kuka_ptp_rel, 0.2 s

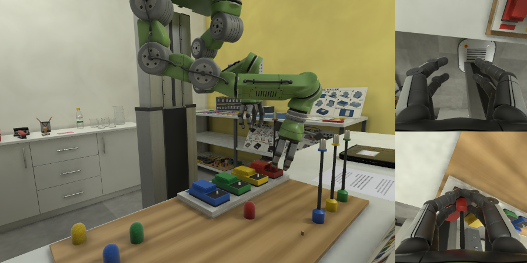R joints -32 2 58 27 137 127 -127, 419 27 820, -24 -11 -97, 41 -91 0, 0, tips 19 -6 147, 18 6 147, -18 19 147, -18 -18 147. L joints -8 -68 54 122 54 -140 149, 221 180 916, 0 0 -100, -4 -100 0, 49, tips 18 33 147, 18 -32 147, -18 -32 147, -18 32 147. Torso joints 752. Base. Camera 727 -676 1057, -68 71 -17, 72 69 -3

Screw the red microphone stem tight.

R: PTP_REL {A1 1.72, A2 -0.97, A3 -0.86, A4 2.85, A5 1.79, A6 0.53, A7 8.09}
R: SET_thumb({thumb_x 0.0, thumb_y 14.1, thumb_z -9.4})
R: SET_index({index_x 0.0, index_y -19.5, index_z -14.8})
R: SET_middle({middle_x 0.0, middle_y -19.9, middle_z -12.4})
R: SET_ring({ring_x 0.0, ring_y 20.4, ring_z -12.4})
L: GRIP(49.6)
